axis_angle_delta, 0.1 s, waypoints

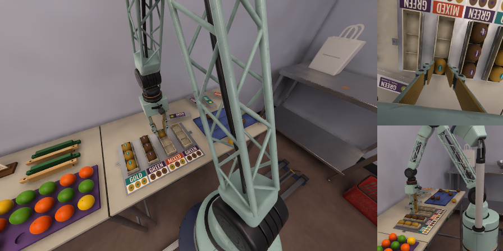R 580 62 916, 0 0 -100, 0 100 0, 43. Base. Head -30 46. Camera 50 170 1493, 60 -35 -72, -50 -87 0

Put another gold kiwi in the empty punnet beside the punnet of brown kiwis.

position: 0.0 0.0 0.0; rotation: -0.85 -0.39 0.36 0.3; gripper: 5.7
head: 0.3 0.1
